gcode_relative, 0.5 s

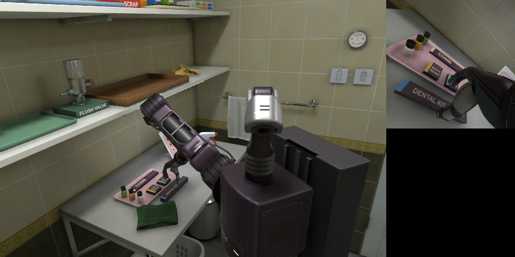R 119 -563 913, 0 0 -100, 50 -87 0, 59, tips 12 3 104, 20 75 106, 6 75 105, -8 34 55, -18 33 50. Base. Camera 368 444 1564, -32 -87 -37, -93 36 -4

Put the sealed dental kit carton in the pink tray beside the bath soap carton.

G91 G1 X-7.7 Y3.3 Z1.7 A-0.1 B0.0 C6.8 S59.9
